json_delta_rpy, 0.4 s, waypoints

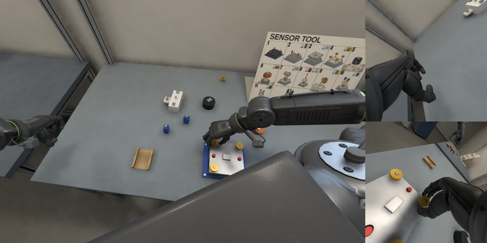R 290 -232 62, -1 -1 -100, 40 92 -2, 29, tips 12 19 104, 20 60 106, 5 60 105, -9 35 48, -18 35 43. L 491 256 132, 0 0 -100, -92 40 0, 20, tips 14 -17 90, 14 -62 92, 5 -36 62, -9 -34 55, -18 -32 50. Base. Head -23 57. Camera 116 -27 581, 50 -21 -84, -39 -92 0

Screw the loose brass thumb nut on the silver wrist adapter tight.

{"right": {"position": {"x": 1.3, "y": 1.7, "z": 1.2}, "rotation": {"roll": 0.6, "pitch": -0.1, "yaw": 52.9}, "grip": 0.42, "thumb": {"thumb_x": 0.1, "thumb_y": -2.4, "thumb_z": 0.0}, "index": {"index_x": 0.1, "index_y": 3.1, "index_z": 0.0}, "middle": {"middle_x": 1.0, "middle_y": 2.6, "middle_z": 0.0}, "ring": {"ring_x": 0.0, "ring_y": -1.3, "ring_z": 6.7}, "little": {"little_x": 0.4, "little_y": -2.4, "little_z": 6.5}}, "left": {"position": {"x": 0.3, "y": 0.0, "z": -0.2}, "grip": 0.25, "thumb": {"thumb_x": 0.0, "thumb_y": 0.8, "thumb_z": 0.6}, "index": {"index_x": 0.7, "index_y": 0.2, "index_z": -0.3}, "middle": {"middle_x": 0.0, "middle_y": 0.0, "middle_z": 0.1}, "ring": {"ring_x": -0.1, "ring_y": 0.0, "ring_z": -0.2}, "little": {"little_x": 0.6, "little_y": 0.0, "little_z": -0.6}}, "base": {"forward": 0.1, "left": 0.0, "turn_left": 0.0}}
